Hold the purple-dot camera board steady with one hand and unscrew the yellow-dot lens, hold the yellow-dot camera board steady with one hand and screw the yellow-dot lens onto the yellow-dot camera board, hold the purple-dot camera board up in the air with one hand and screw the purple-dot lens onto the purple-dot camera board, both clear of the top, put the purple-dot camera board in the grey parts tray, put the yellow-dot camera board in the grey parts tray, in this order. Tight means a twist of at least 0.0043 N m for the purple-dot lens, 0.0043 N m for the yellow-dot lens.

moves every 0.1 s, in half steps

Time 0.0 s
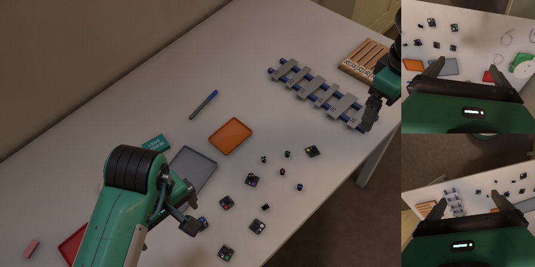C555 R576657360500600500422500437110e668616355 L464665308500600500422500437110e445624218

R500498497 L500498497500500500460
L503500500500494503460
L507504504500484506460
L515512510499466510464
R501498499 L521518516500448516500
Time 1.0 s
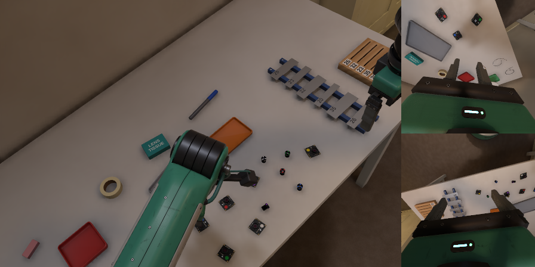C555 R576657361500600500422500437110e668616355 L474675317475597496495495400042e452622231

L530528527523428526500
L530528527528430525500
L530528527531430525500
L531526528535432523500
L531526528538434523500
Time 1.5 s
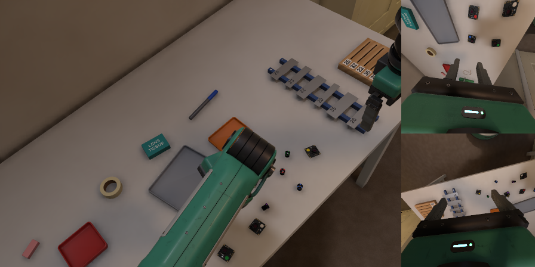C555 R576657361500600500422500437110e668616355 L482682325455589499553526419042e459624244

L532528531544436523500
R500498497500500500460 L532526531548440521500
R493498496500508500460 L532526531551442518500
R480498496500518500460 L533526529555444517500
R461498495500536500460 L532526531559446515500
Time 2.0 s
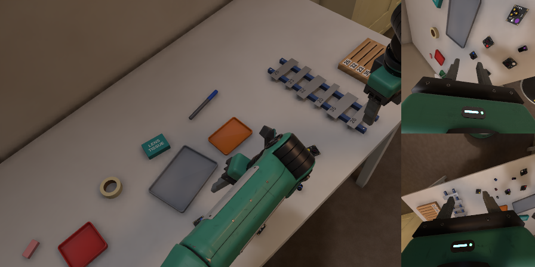C555 R573657360500600500417500444059e666616355 L490690334438578508575562476042e468630255

R442498496500556500460 L532528531562450512500
R426502496500572500468 L532526531563452510500
R419506495500578500500e421478510 L532526531566456507500e540522533
R416512495500582500500e417476506 L535526533570458506500e540512533
R416516495501584501500e451486504 L535524533571462501500e542508532
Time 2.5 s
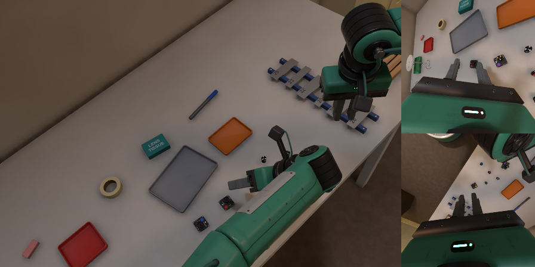C555 R553659360500600500400500508017e648610358 L499697343426564522566561545042e477637264

R416524495501584501500e417492504 L536526532572466497500e539514529
R416530495501584499500e411496501 L536524532575468494500e540506527
R415536494500582500500e411500498 L533524529572472491500e537510525
R416542495500582500500e415506497 L531520528569478489500e537510522
R416548495500582500500e412512494 L528516522556484488500e528516517
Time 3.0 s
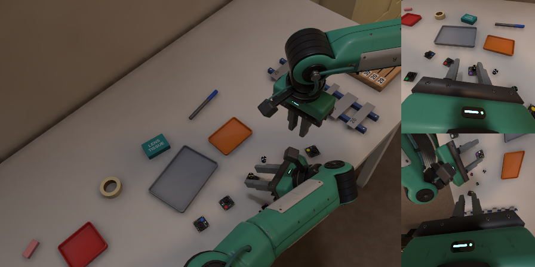C555 R534667360501600500428501569017e626609358 L507703351422550538553519583042e487639271

R416556495501582501500e412518491 L518510516539490492500e519520509
R416560495501582501500e411524488 L507506507522494496500
R416566495501584501500e408530486 L503502500
R419568495501580501500e411536483
R423570496500576500500e415538478
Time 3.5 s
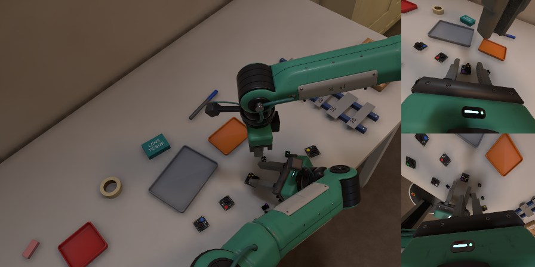C555 R512684359501600500494500600017e603615354 L509705354422545543549500587042e490642272

R437560495500562500500
R456544496501544501500
R477524499501526501500
R493508499
hold
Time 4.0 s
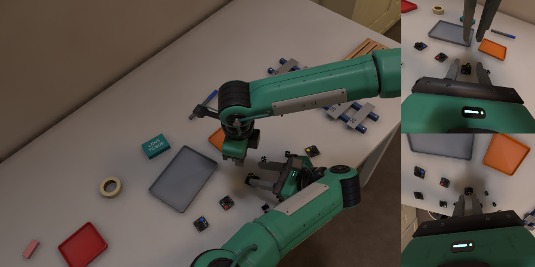C555 R501694359500600500530500596017e592620351 L509705354422545543549500587042e490642272

R500498497
hold
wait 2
R501496496 L500496497
hold
R501496496
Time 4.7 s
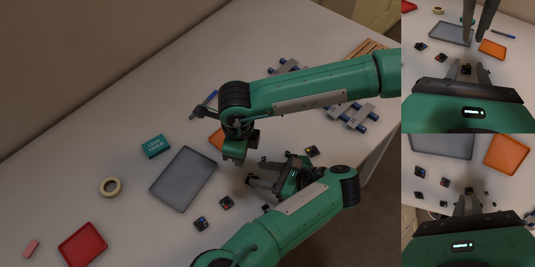C555 R501694359500600500529500596017e592620351 L509705354422545543549500587042e490642272

hold
hold
R504504498 L500510497
R508514497 L499524499
R515528495 L500536500
R520536496 L500540500501500499500
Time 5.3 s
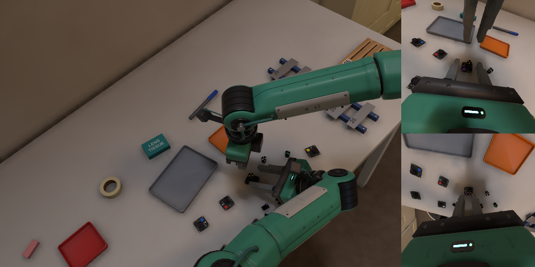C555 R503698358500600500529500596017e594621352 L509711354422545543549500587042e490645272

R520536496501502501500 L500532500
R517534493 L500522497
R512528492 L500514497
R508522494 L500508497
R504514496
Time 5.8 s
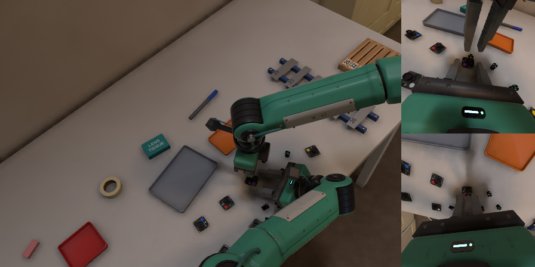C555 R507706358500600500530500595017e596625353 L509716354422546543549500587042e491649273

R503510497
R503504497
hold
hold
hold
L499498499500500500481
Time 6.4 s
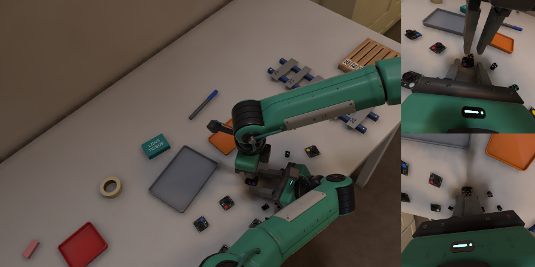C555 R507707357500600500530500595017e597625354 L509716354422546543549500587042e492649273

hold
L500498497
hold
hold
L500498497500500500490
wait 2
R500508497500514500500
R500516497499528501500
